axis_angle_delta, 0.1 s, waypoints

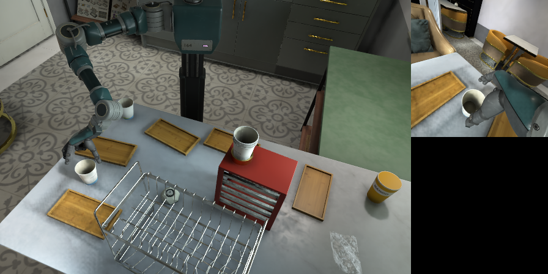R 588 -393 121, 32 -4 -95, 5 -100 6, 95, tips 15 -8 124, 24 102 126, 6 102 125, -10 40 66, -22 39 60. Base. Camera 1241 6 947, -69 5 -73, 2 100 5

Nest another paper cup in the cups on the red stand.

position: 0.0 0.0 -3.0; rotation: 0.04 0.40 0.91 0.8; gripper: 9.4; thumb: 0.0 0.0 0.0; index: 0.0 0.0 0.0; middle: 0.0 0.0 0.0; ring: 0.0 0.0 0.0; little: 0.0 0.0 0.0
base: 0.0 0.0 0.0
